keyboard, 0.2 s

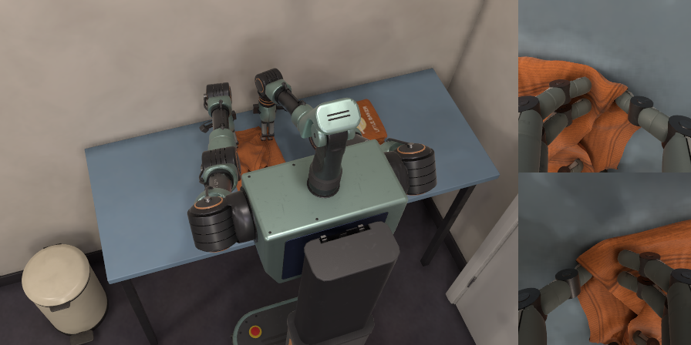R 32 1597 1217, -4 100 -8, 15 -7 -99, 23, tips 0 -20 144, 12 21 145, -12 20 145. L -94 1597 1173, 8 100 -3, -44 7 90, 22, tips 0 19 144, 12 -21 146, -12 -20 146. Base. Camera 1616, 1 84 55, 100 -1 0

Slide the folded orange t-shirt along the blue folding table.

R> s2 k1 x23 thumb 0 11 -7 index 0 -9 -4 middle 0 -10 -4 L> d1 s3 k1 x22 thumb 0 -12 -6 index 0 9 -4 middle 0 9 -4
